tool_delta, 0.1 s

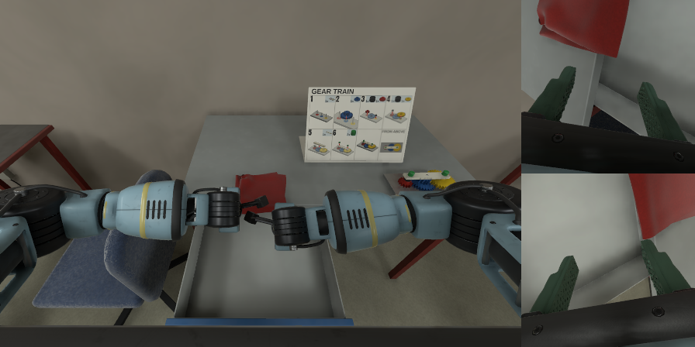R 58 557 338, 0 86 51, 1 -51 86, 68. L -79 540 385, 0 82 58, -1 58 -82, 67. Base. Head 0 45. Camera 1428, 0 71 71, 100 0 0

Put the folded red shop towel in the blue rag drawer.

R488548518490500500500 L511487511503500500503 B500500500
